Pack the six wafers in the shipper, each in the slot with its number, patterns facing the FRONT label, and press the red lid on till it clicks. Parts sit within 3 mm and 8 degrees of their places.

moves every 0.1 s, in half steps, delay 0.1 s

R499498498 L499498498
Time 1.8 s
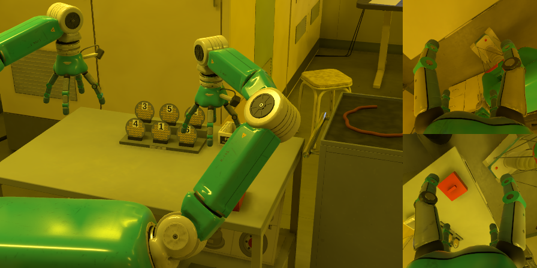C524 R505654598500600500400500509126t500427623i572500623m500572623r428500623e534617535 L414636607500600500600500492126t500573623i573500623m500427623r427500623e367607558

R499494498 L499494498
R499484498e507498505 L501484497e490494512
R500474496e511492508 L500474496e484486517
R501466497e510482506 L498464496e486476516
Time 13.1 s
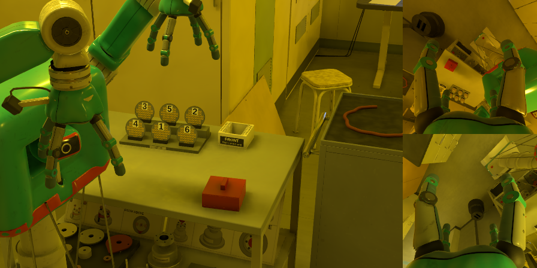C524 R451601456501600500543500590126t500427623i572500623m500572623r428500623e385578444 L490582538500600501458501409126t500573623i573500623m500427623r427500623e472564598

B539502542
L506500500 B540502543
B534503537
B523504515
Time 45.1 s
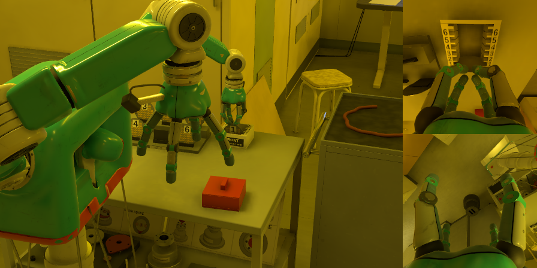C524 R490602460500600500527500596126t500427623i572500623m500572623r428500623e428578437 L523697712499600498591502542016t500514623i514500623m500486623r486500623e463607701

L442442527496500501500
L419460535494498503500e428478507
L408474541493498501500e425482504
L405484544492498503500e429484500
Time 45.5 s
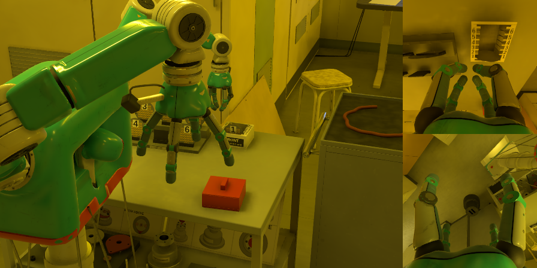C524 R490602460500600500527500596126t500427623i572500623m500572623r428500623e428578437 L509687718497600494590505543019t500516623i516500623m500484623r484500623e450601702

L402488544492498503500
L405490544492498503500
L405492544492498503500
L405490544492498503500e452496494
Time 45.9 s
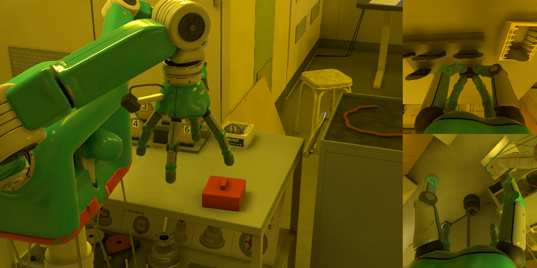C524 R490602460501600500527500596126t500427623i572500623m500572623r428500623e428578437 L488684728496599488590509544019t500516623i516500623m500484623r484500623e436598702

L404490542492498503500e453502496
L405492541492498503500
L405494544492498503500
L407496542492498503500
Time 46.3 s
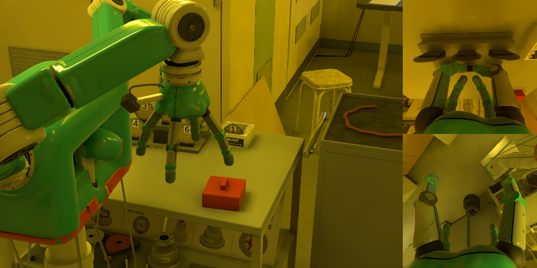C524 R489602460501600500527500596126t500427623i572500623m500572623r428500623e428578437 L467683738494598481589514544019t500516623i516500623m500484623r484500623e426598701

L411500538494498503500
L419502532496498501500e490502499
L441506522
L465510513
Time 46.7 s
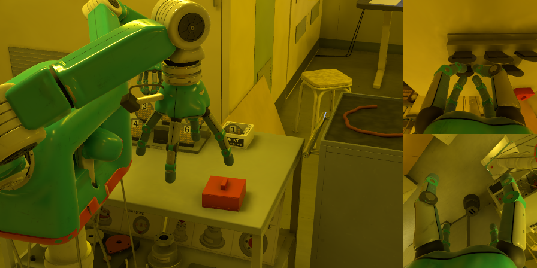C524 R489601460501600500527500596126t500427623i572500623m500572623r428500623e428578437 L448683746493597477588517545019t500516623i516500623m500484623r484500623e422599701

L484508504
hold
hold
hold
L499504499500500503500
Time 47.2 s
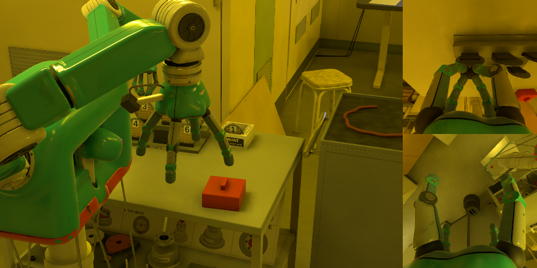C524 R490602460501600500527500596126t500427623i572500623m500572623r428500623e428578437 L445685746493597477588517545019t500516623i516500623m500484623r484500623e421599701

L500514497
L500524494
L500528492501500501500t500496500i496500500m500504500r504500500
L499524493i495500500
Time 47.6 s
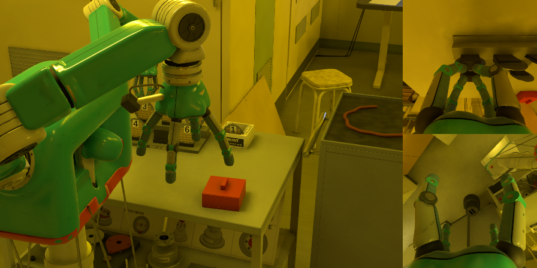C524 R490602460501600500527500596126t500427623i572500623m500572623r428500623e428578437 L445689746492597477587518545019t500516623i516500623m500484623r484500623e422600701

L499516496t500495500i495500500m500505500r505500500
L500508497t500495500i495500500m500505500r505500500
Lt500496500i495500500m500505500r505500500
Lt500495500i495500500m500505500r505500500
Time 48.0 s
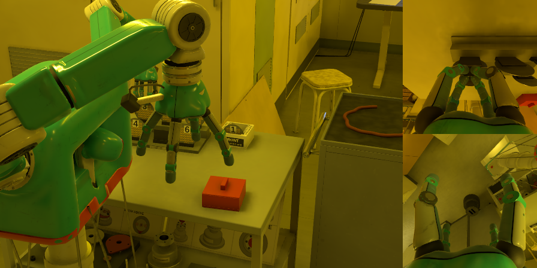C524 R490602460501600500527500596126t500427623i572500623m500572623r428500623e428578437 L445692745491597477587518545008t500510623i511500623m500489623r489500623e423601702

L497496500t500495500i494500500m500505500r505500500
L497494500t500498499i496500498m500503498r503500498
L500484503t500495496i490500494m500510494r510500494
L503468508t500491493i485500489m500515490r515500490
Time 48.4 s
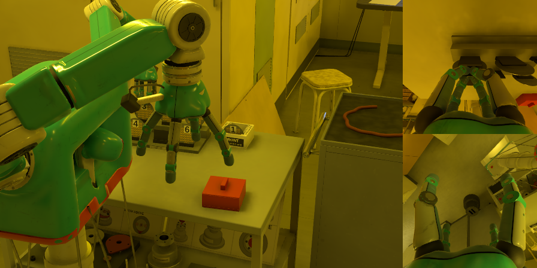C524 R490602460501600500527500596126t500427623i572500623m500572623r428500623e428578437 L445691745491597477587518545004t500508624i508500624m500491624r491500624e423601702

L504440516t500489493i483500489m500516490r516500490
L510420516t500490494i485500490
L530414510503500500500
L552420499504500499500e504476490
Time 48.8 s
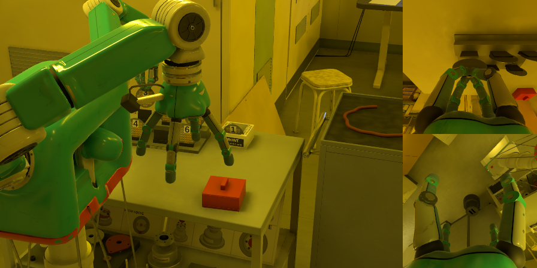C524 R489602460501600500527500596126t500427623i572500623m500572623r428500623e428578437 L447678748491597478587518545001t500507622i507500623m500493622r493500622e423597700

L575442485506502497500e508484494
L591466472506502497500e518488499
L598484465506502497500e527492501
L598492462508502497500e530496504
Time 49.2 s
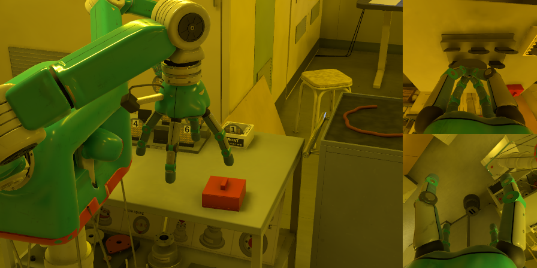C524 R489602460501600500527500596126t500427623i572500623m500572623r428500623e428578437 L465667743493598482588514545001t500507622i507500623m500493622r493500622e425593699

L599498461508502497500
L596502461507502496500
L596504461507502496500
L596502461507502496500
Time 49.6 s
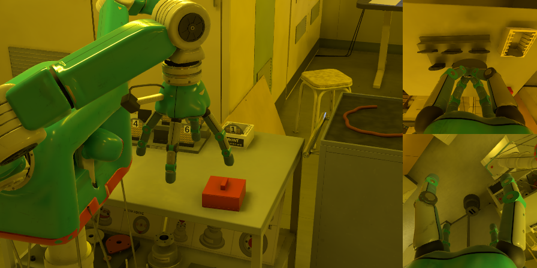C524 R490602460501600500527500596126t500427623i572500623m500572623r428500623e428578437 L487668735495599489589509544001t500507622i507500623m500493622r493500622e432592700

L596504461507502496500
L596508461508502497500
L596514461508502497500
L592522462507502496500
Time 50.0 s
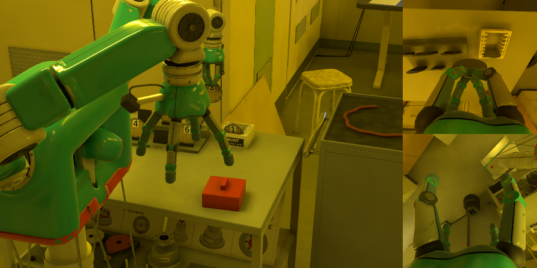C524 R490602460501600500527500596126t500427623i572500623m500572623r428500623e428578437 L509670726497600495590505543001t500507622i507500623m500493622r493500622e444595701

L579536466506502497500
L562548475506502497500
L538544485
L514532494
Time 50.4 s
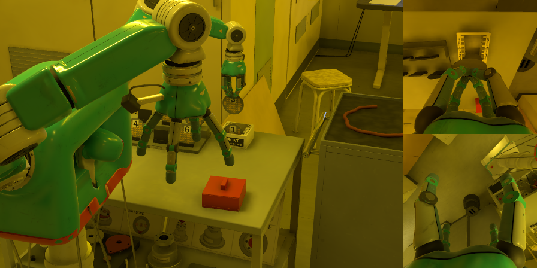C524 R490602460501600500527500596126t500427623i572500623m500572623r428500623e428578437 L525679719499600499591501542001t500507622i507500623m500493622r493500622e457602701

L501516499
hold
hold
hold
L499508499
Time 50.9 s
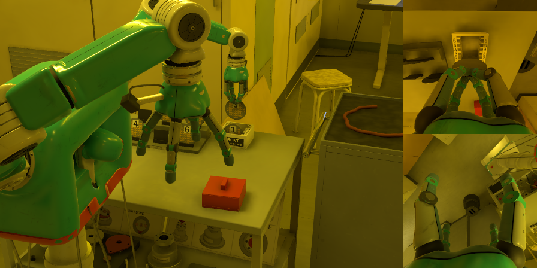C524 R490602460501600500527500596126t500427623i572500623m500572623r428500623e428578437 L526682718499600499591501542001t500507622i507500623m500493622r493500622e460604701

L499520499
L499534499501502499500
L501546499
L501548499
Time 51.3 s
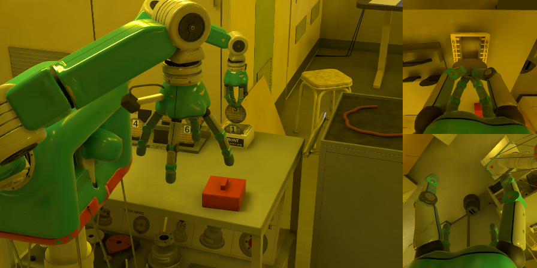C524 R490602460501600500527500596126t500427623i572500623m500572623r428500623e428578437 L526687718500600500591500541001t500507622i507500623m500493622r493500622e461605701

L500546500
L500540500
L497534500501500501500t500493496i489500493m500512493r511500493
L497528500t500498499i496500498m500504498r504500498
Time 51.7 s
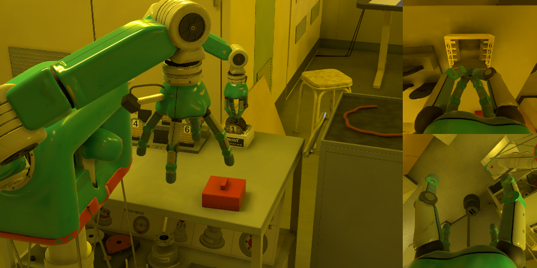C524 R490602460501600500527500596126t500427623i572500623m500572623r428500623e428578437 L526697718500600500591500541001t500507622i507500623m500493622r493500622e464609701

L499520501t500501500i501500500m500499500r499500500
L500510500t500502500i502500500m500498500r498500500
Lt500503500i503500500m500497500r497500500
hold
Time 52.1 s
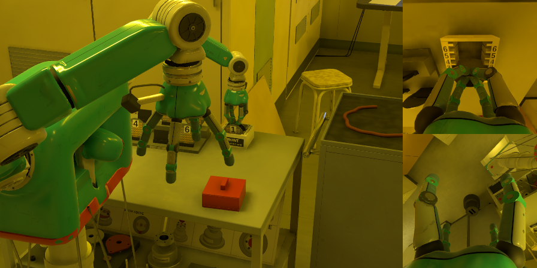C524 R490602460501600500527500596126t500427623i572500623m500572623r428500623e428578437 L526702718499600501591501541004t500509623i509500623m500491623r491500623e466612701

hold
Li502500500m500498500r498500500
L497494500t500501500i502500500
L497484500r498500500
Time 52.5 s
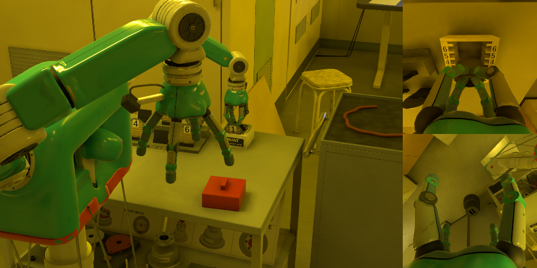C524 R490602460501600500527500596126t500427623i572500623m500572623r428500623e428578437 L526702718499600501591501541009t500511623i511500623m500489623r489500623e466612701

L496470501t500505500i505500500m500495500r495500500
L482454507497500500500i504500500
L459446515496498501500
L435454525493498501500
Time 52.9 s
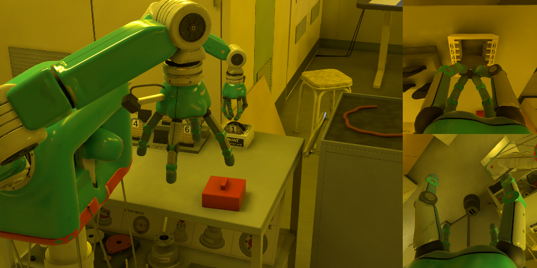C524 R490602460500600500527500596126t500427623i572500623m500572623r428500623e428578437 L523695719499600500591501541017t500515623i515500623m500485623r485500623e463608701

L416466532489498503500
L408474535487496504500e445470501
L407478537487496504500
L408480535487498504500
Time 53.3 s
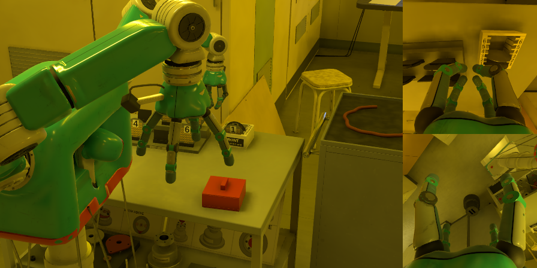C524 R490602460500600500527500596126t500427623i572500623m500572623r428500623e428578437 L505688726497600492590506543019t500516623i516500623m500484623r484500623e452600702

L405482538489496506500
L407484537487496504500
L408486535487498504500
L412490534490498504500
